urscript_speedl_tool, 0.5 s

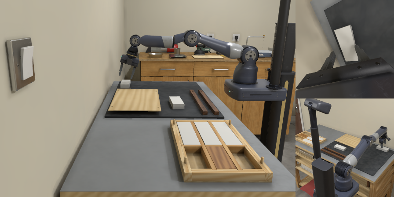R -135 334 1731, -28 96 0, 96 28 0, 64. Base. Camera 409, 0 27 96, 100 -1 0

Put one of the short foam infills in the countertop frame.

speedl(in_tool([-0.005, 0.002, 0.004, 0.00, 0.00, 0.00]), a=5)
rq_move(106)
set_base([0.000, 0.000, 0.000])
